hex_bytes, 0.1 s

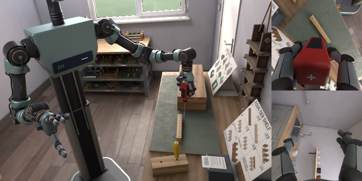R -295 471 529, 65 -2 -76, 12 -98 13, 112, tips 0 -65 146, 12 65 147, -12 64 147. L 230 682 1076, -3 100 -5, -62 2 79, 35, tips 0 25 144, 12 -28 147, -12 -27 146. Base. Camera 1784, -5 51 86, 100 10 0

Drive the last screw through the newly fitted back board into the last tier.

8008008008008008001BD8008008008008008008008008006C087D796800800800D73800800800800800800800800800800800800
